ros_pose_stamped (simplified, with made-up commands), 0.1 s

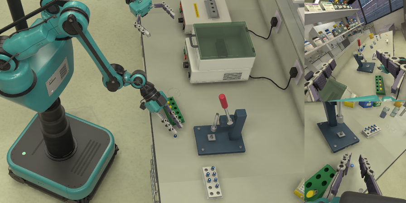R 709 -47 73, 76 -20 -62, -24 -97 1, 26. L 542 161 396, 89 -46 -7, -46 -86 -22, 116. Camera 982 -988 1540, -23 56 -80, 91 41 2
right_pose: {position: {x: 0.7094, y: -0.0468, z: 0.0726}, orientation: {x: 0.893, y: -0.110, z: 0.433, w: 0.056}}
right_gripper: {position: 0.0256}
left_pose: {position: {x: 0.5424, y: 0.1614, z: 0.3961}, orientation: {x: 0.687, y: -0.252, z: 0.676, w: 0.085}}
left_gripper: {position: 0.1160}

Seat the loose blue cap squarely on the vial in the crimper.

right_pose: {position: {x: 0.7088, y: -0.0465, z: 0.0682}, orientation: {x: 0.893, y: -0.110, z: 0.433, w: 0.056}}
left_pose: {position: {x: 0.5420, y: 0.1614, z: 0.3962}, orientation: {x: 0.687, y: -0.253, z: 0.676, w: 0.085}}
